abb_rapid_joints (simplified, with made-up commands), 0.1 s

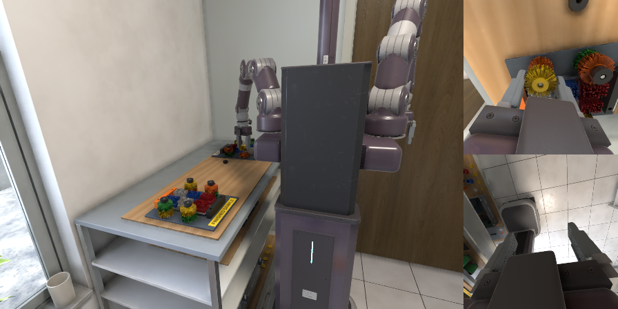R joints 20 14 14 134 0 18 -20, 306 -277 191, 0 0 -100, 0 -100 0, 94. L joints 36 41 33 72 1 34 125, 423 446 83, 0 -1 -100, 33 94 -1, 54. Torso joints 779. Base. Camera -877 -32 494, 87 38 -31, 38 -92 -5
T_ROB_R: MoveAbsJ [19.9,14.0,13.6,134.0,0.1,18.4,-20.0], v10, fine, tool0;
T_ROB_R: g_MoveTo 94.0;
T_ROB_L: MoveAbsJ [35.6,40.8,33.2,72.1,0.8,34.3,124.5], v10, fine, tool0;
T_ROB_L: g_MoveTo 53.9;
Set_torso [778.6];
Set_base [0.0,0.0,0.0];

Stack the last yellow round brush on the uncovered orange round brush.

T_ROB_R: MoveAbsJ [19.9,14.0,13.6,134.1,0.1,18.4,-20.0], v10, fine, tool0;
T_ROB_L: MoveAbsJ [35.6,42.8,33.8,71.1,0.8,32.4,124.4], v150, fine, tool0;
T_ROB_L: g_MoveTo 48.1;
Set_base [-0.1,0.0,0.0];
